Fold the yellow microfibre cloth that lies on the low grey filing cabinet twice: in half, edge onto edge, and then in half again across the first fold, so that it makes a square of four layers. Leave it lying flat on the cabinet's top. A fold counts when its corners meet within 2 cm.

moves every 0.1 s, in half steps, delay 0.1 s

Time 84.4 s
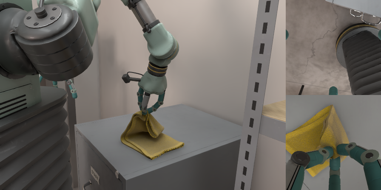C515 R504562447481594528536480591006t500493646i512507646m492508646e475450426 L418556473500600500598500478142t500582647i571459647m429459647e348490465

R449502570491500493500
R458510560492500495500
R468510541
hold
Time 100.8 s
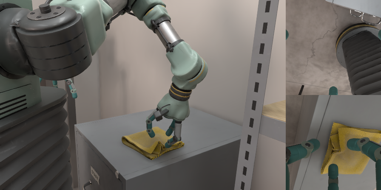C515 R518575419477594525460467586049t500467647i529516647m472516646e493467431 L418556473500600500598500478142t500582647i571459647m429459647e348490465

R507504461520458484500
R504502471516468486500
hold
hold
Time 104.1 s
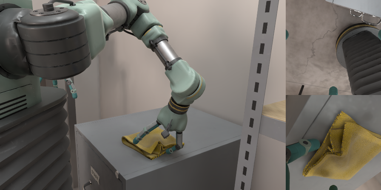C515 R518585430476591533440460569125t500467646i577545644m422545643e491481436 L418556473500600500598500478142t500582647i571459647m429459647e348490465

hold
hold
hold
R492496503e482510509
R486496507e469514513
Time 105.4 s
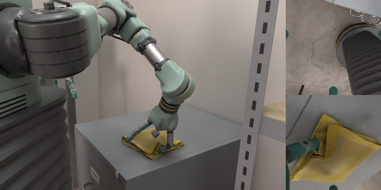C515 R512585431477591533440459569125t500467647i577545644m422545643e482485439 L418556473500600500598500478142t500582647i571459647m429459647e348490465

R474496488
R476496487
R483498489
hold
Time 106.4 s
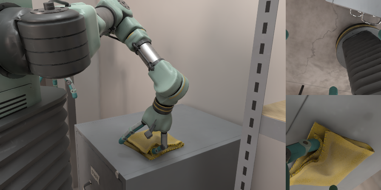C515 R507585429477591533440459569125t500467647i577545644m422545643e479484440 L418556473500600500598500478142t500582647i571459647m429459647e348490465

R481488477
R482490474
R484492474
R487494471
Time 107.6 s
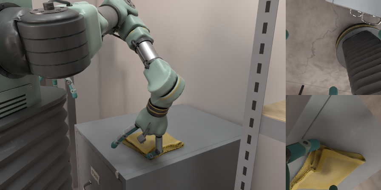C515 R503583418477591534440459569125t500467647i577545644m422545643e484483439 L418556473500600500598500478142t500582647i571459647m429459647e348490465

hold
R500496494
hold
hold
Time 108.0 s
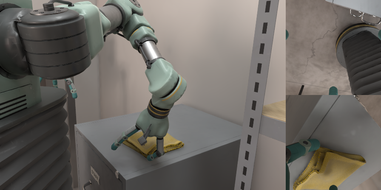C515 R503583415477591533440459569125t500467647i577545644m422545643e487483438 L418556473500600500598500478142t500582647i571459647m429459647e348490465

hold
R505486502489508504500
R510474509475516507500
R516466515465522508500
R519466518458526509500
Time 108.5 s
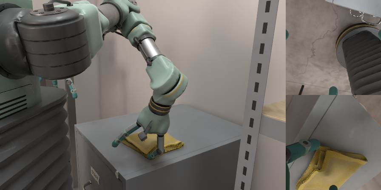C515 R504581416476593528444463574125t500467647i577545644m422545643e484481438 L418556473500600500598500478142t500582647i571459647m429459647e348490465

R525472521458528507500
R528478524458528507500
R533486526459528504500
R534492530459528504500
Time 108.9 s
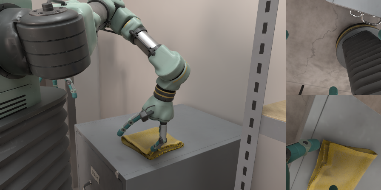C515 R507577419475596511456478587125t500467647i577545644m422545643e473480439 L418556473500600500598500478142t500582647i571459647m429459647e348490465

R537498531460528502500
R534502530464526500500
R526502520474518499500
Re503518503
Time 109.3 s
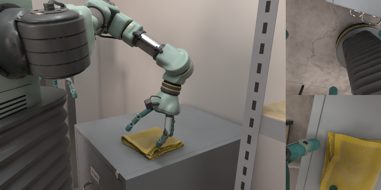C515 R513577423474596495469497595125t500467647i577545644m422545643e469484441 L418556473500600500598500478142t500582647i571459647m429459647e348490465

R505500502494504500500
R502498499
hold
hold
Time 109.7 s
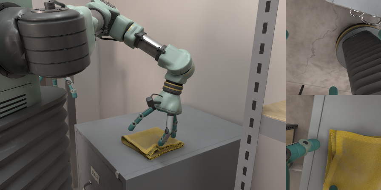C515 R514578424474596491472502596125t500467647i577545644m422545643e470486441 L418556473500600500598500478142t500582647i571459647m429459647e348490465

R500504500
R500510500
R500514500
R502516499
R507514502
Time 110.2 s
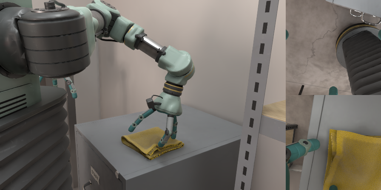C515 R514579424474596491472502596125t500467647i577545644m422545643e470487441 L418556473500600500598500478142t500582647i571459647m429459647e348490465

R511512502
R514506503
R516500503
R514494503
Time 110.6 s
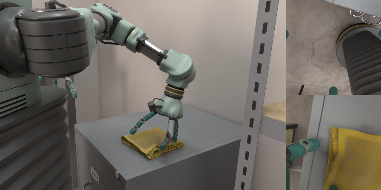C515 R516581425474596491472502596125t500467647i577545644m422545643e471490441 L418556473500600500598500478142t500582647i571459647m429459647e348490465

R513488502
R509482501
R506480498
R501478497
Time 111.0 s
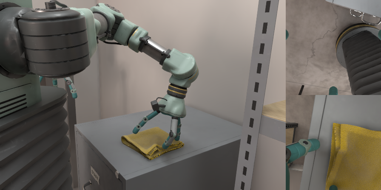C515 R518580425474596491472502596125t500467647i577545644m422545643e473489441 L418556473500600500598500478142t500582647i571459647m429459647e348490465

R499480496
R497484497
hold
hold
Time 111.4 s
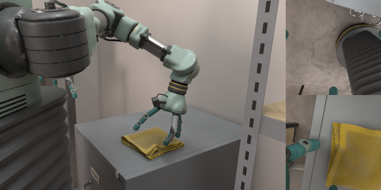C515 R518578425474596491472501596125t500467647i577545644m422545643e473487441 L418556473500600500598500478142t500582647i571459647m429459647e348490465

R499496498
hold
hold
R498474494501500497500
R497448491504500492500e478456493
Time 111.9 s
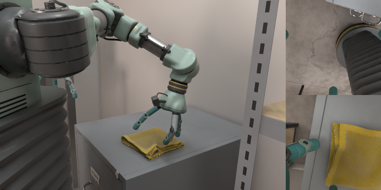C515 R518577425474596491472501596125t500467647i577545644m422545643e473487441 L418556473500600500598500478142t500582647i571459647m429459647e348490465

R492418484504500488500
R487402475505500485500
R480398469505500485500
R478402463503500486500
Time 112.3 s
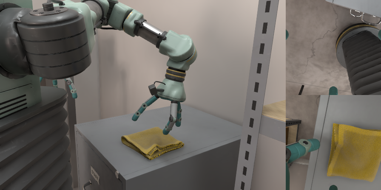C515 R517566423479598493472501596125t500467647i577545644m422545643e469479439 L418556473500600500598500478142t500582647i571459647m429459647e348490465

R479418465504500488500
R482436468503500490500
R486458479
hold
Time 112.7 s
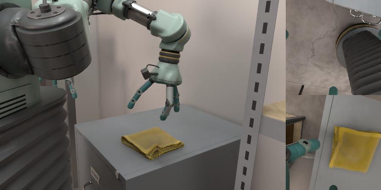C515 R514554418486599496472500596125t500467647i577545644m422545643e460469436 L418556473500600500598500478142t500582647i571459647m429459647e348490465

hold
R499496496
hold
hold
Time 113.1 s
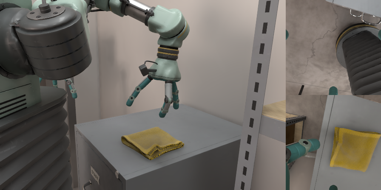C515 R514552417486599496472501596125t500467647i577545644m422545643e459467435 L418556473500600500598500478142t500582647i571459647m429459647e348490465

hold
hold
hold
hold
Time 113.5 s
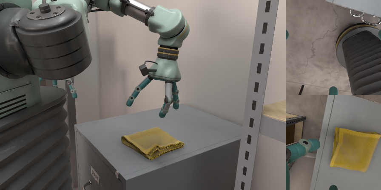C515 R514552417486599496472501596125t500467647i577545644m422545643e459467435 L418556473500600500598500478142t500582647i571459647m429459647e348490465

hold
hold
hold
hold
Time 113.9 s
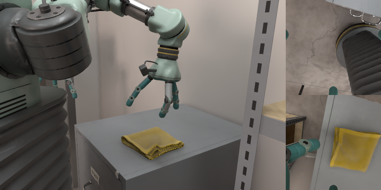C515 R514552417486599496472501596125t500467647i577545644m422545643e459467435 L418556473500600500598500478142t500582647i571459647m429459647e348490465

done
